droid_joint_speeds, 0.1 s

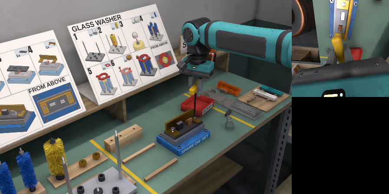R joints 3 5 92 0 84 65, 704 -36 185, -1 0 -100, 93 37 0, 19. Camera 18 713 749, 69 -53 -50, -62 -78 -4

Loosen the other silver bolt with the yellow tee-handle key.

[0.00, -0.01, 0.01, 0.02, -0.01, -2.07, 1.00]
